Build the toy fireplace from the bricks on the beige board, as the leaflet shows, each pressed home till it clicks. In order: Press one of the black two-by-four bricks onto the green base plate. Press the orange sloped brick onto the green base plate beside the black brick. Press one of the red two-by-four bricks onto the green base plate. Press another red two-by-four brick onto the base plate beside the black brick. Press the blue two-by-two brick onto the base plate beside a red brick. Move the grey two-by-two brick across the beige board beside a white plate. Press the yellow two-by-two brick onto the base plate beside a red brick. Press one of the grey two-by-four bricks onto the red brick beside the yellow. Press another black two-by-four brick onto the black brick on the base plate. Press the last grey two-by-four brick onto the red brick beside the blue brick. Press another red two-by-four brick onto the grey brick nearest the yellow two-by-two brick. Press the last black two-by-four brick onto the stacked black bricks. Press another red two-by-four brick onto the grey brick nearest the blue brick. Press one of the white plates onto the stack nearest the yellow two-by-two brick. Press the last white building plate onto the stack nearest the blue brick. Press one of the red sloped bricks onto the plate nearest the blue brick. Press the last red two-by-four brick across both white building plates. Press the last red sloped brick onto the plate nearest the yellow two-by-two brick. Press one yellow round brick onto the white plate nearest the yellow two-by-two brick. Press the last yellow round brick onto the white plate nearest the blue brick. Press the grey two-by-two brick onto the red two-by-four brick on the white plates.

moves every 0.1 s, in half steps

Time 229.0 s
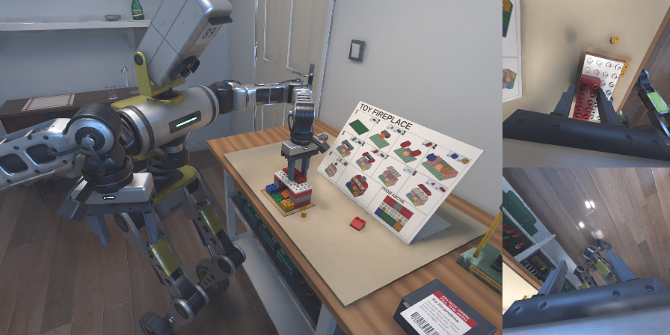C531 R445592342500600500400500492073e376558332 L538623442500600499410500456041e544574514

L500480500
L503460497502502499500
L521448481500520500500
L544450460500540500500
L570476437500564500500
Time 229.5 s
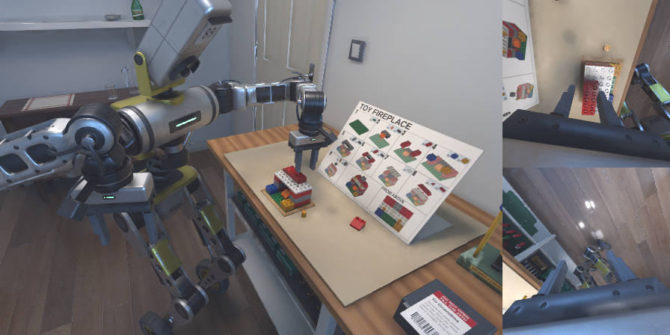C531 R445592343500600500400500492073e376558332 L545613436500600500403500475041e545570509

L589508418500584500507
L597536412500592500500
L597548412500592500500
L594558415499590498500
L590564420499584498500
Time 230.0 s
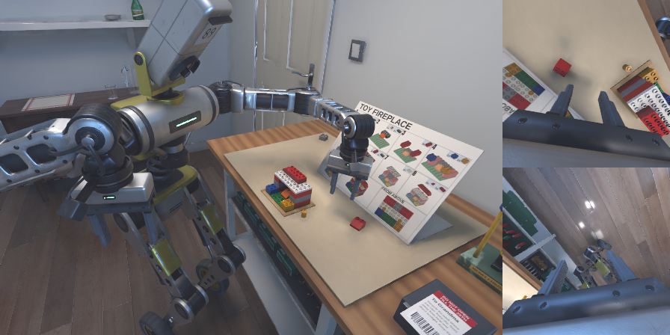C531 R445592342500600500400500492073e376558332 L570623413499600500416499554048e548574484

L574564436499568498500
L554556453499550496500
L530536476499528496500
L512520492
hold
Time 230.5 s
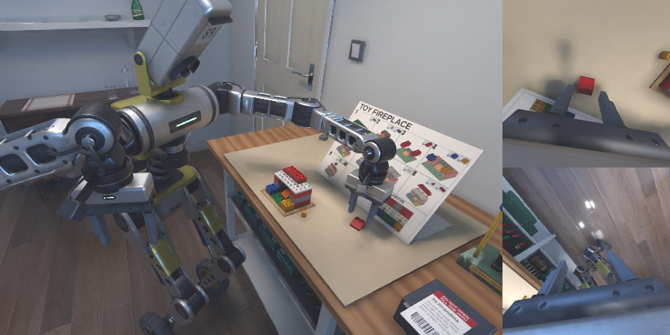C531 R445592342500600500400500492073e376558332 L580633405500600501437499577048e545577468

L500504500
hold
hold
L499524498
L499544498
